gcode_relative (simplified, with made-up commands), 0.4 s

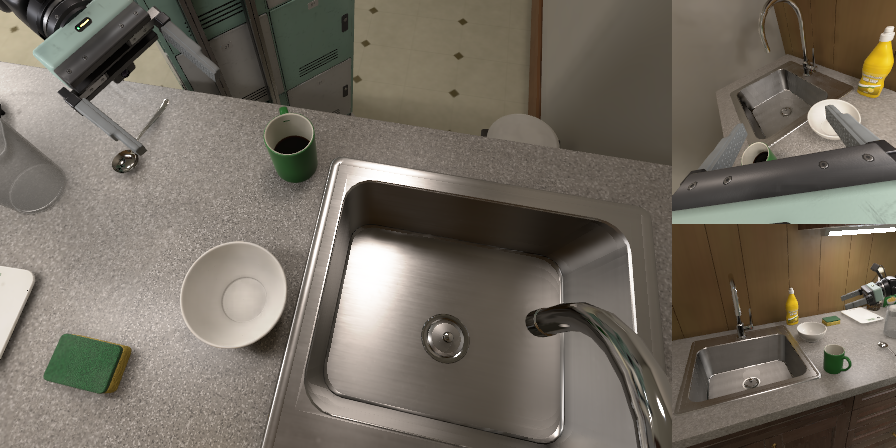R 562 -317 417, 87 32 -37, 33 -94 -5, 110. Camera 897 -307 753, -32 18 -93, 55 84 -3

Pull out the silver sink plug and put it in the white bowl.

G91 G1 X72.2 Y37.7 Z-45.3 A-1.7 B3.4 C-1.7 S95.0
